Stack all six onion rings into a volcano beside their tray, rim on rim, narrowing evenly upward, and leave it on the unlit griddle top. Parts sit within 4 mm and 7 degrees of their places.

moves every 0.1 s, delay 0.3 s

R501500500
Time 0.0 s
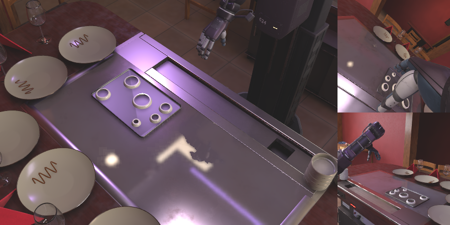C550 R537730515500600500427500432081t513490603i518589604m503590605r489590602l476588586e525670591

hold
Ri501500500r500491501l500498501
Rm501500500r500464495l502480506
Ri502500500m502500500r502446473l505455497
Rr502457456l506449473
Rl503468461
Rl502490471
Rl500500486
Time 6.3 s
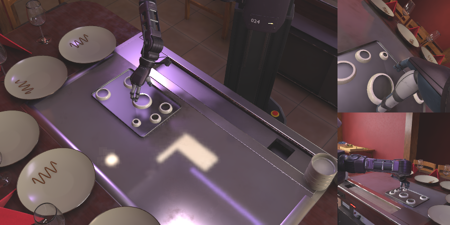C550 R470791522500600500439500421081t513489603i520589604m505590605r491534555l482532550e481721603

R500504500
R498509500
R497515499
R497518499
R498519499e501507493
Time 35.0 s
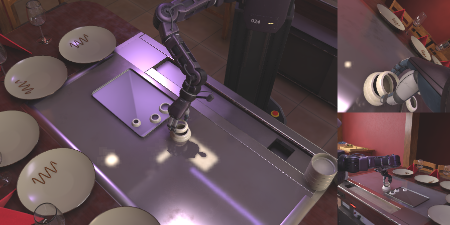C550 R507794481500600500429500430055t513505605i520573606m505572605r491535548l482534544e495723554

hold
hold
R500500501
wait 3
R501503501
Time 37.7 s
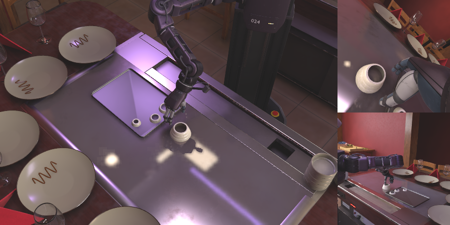C550 R502790491500600500429499429065t513500605i520578606m505578605r491534553l481533548e489721564

R490517524l500500501
R495516514
R499510505
hold
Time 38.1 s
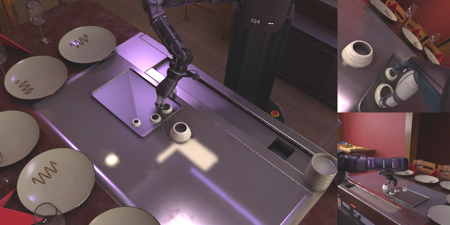C550 R495793509500600500429500429065t513500605i520578606m505578605r491534555l482533549e483723581

R500500500
hold
hold
R501506499t500502500m500499500
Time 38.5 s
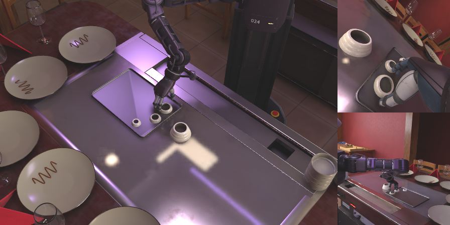C550 R493798512500600500429500429065t513500605i520578606m505578605r491534555l482533550e482724584

R502511499t500507501i500498500m500497500r500500499l501500499
R502514499t500501500i500501500m500499500r501500500l501500500e502503492
R502511499t500505500i500498500m500497500r500500499l500500499
Rt500499500i500501500m500499500r500500501l500500501
R501502500t500504500i500497500m500497500r500500499l500500499
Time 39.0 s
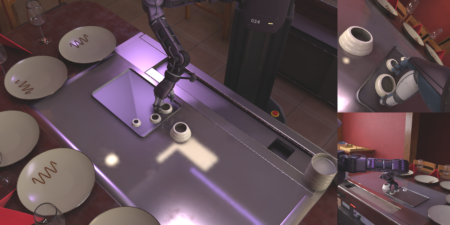C550 R493800512500600500429500429061t513503605i520577606m505577605r491534555l482533549e482725583

Rt500499500i500501500m500499500r500500501l500500501
Rt500505500i500498500m500497500r500500499l500500499
Rt500499500i500501500m500500499r500500501l500500501
Rt500509500i500490500m500489500
Rt500509500
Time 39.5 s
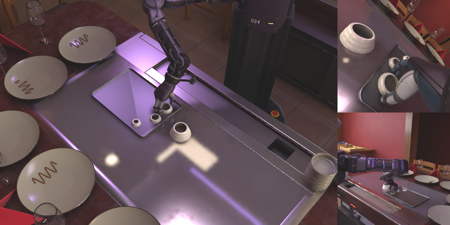C550 R493803512500600500429500429057t513506605i520576606m505574605r492534555l482533549e483725581

Rt500508499i500491499m500495500
Rt500499499i500504499m500499499
Rt500504500i500503500m500497499r500500498l500500498
Rt500505500i500501500
R501497500t500508499i500496500m500494499r500500497l501500498
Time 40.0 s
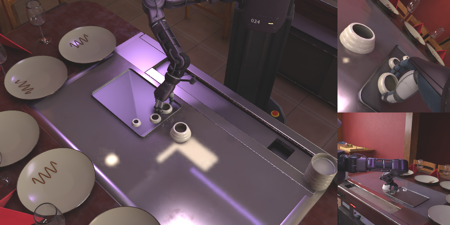C550 R493802512500600500429500429047t513509605i520569606m505568606r492534556l482533550e483725581

R501491500l501500498
R502483497t500507499i500496500m500493499r500500498
R504474493t500508500r500500498l500500498
R510471482r500500498l500500498
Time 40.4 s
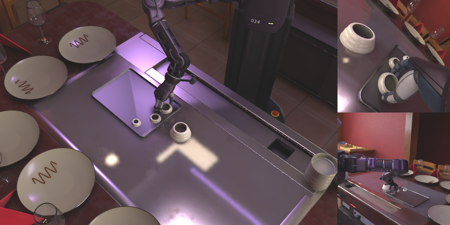C550 R493802512500600500429500429047t513510605i520570605m505568605r492534554l482533548e483725581

R517472467r500500498
R522480455e513490456
R525489448
R525496450r500501499l500501499
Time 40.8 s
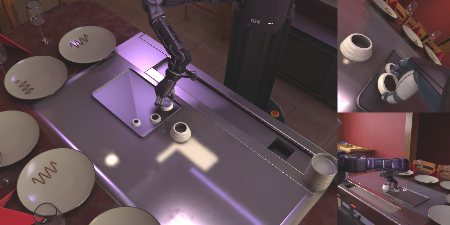C550 R495794509500600500429500429046t513509605i520569605m505567605r492534551l482533546e483723581

R523501456
R518503466
R512506477
R507506487r499501499
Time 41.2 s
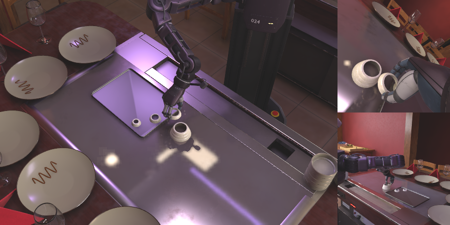C550 R503789491500600500429500429046t513509605i520569605m505567605r492534550l482534545e489720563

hold
hold
hold
R501503502
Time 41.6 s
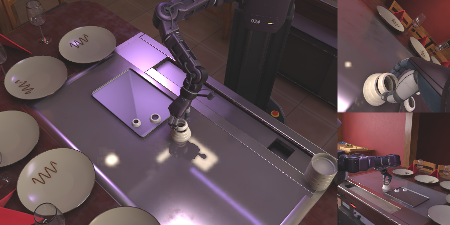C550 R508791481500600500429500429046t513509605i520569605m505567605r492535549l482534544e495722554

R501507502
R501508501
R501506501
hold
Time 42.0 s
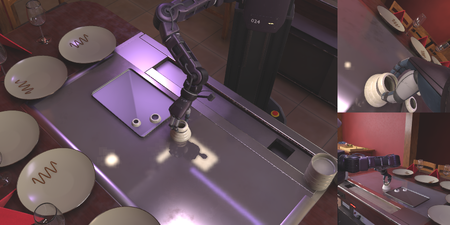C550 R508792480500600500429500429046t513509605i520569605m505567605r491535549l482534544e495723553

R501501501
hold
hold
hold
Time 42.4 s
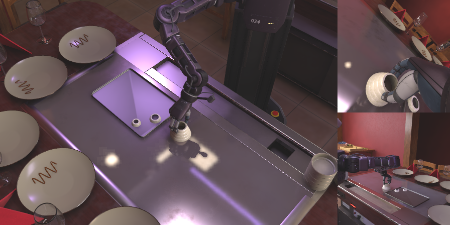C550 R508795481500600500429500429046t513509605i520569605m505567605r491535549l482534544e495724553

Rt499506499i500499500m500495499
R501499500t500502500m500498500
R501498500t500499500i500501500m500501500
R501497501t500497500i500503500m500503500
R501493501t500496500i500505500m500505500
R499489502e498491502
R492484506t500498500m500504500r500499502l500499502
R483482513r501498503l500499503
R471485522r500499505
